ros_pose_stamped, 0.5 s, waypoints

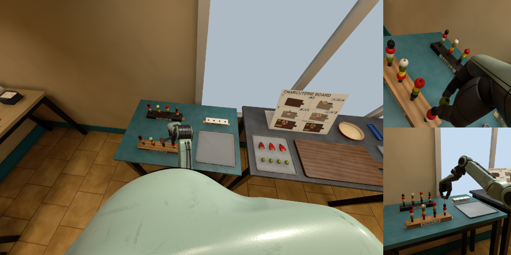R 548 -55 171, 0 14 -99, 100 -2 0, 5, tips 20 39 148, 22 73 150, 8 54 76, -14 52 68. Base. Camera 97 -24 927, 53 -19 -83, -34 -94 0
pose: {position: {x: 0.5475, y: -0.0553, z: 0.1710}, orientation: {x: -0.714, y: -0.697, z: -0.050, w: 0.048}}
gripper: {position: 0.0054}
thumb: {thumb_x: 0.0201, thumb_y: 0.0394, thumb_z: 0.1481}
index: {index_x: 0.0217, index_y: 0.0735, index_z: 0.1495}
middle: {middle_x: 0.0081, middle_y: 0.0542, middle_z: 0.0759}
ring: {ring_x: -0.0137, ring_y: 0.0516, ring_z: 0.0677}
base: {forward: 0.0000, left: 0.0000, turn_left: 0.000}

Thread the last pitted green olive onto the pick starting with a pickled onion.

pose: {position: {x: 0.5469, y: -0.0551, z: 0.1387}, orientation: {x: -0.714, y: -0.697, z: -0.048, w: 0.051}}
gripper: {position: 0.0000}
thumb: {thumb_x: 0.0208, thumb_y: 0.0496, thumb_z: 0.1454}
index: {index_x: 0.0231, index_y: 0.0635, index_z: 0.1466}
middle: {middle_x: 0.0081, middle_y: 0.0534, middle_z: 0.0765}
ring: {ring_x: -0.0136, ring_y: 0.0508, ring_z: 0.0681}
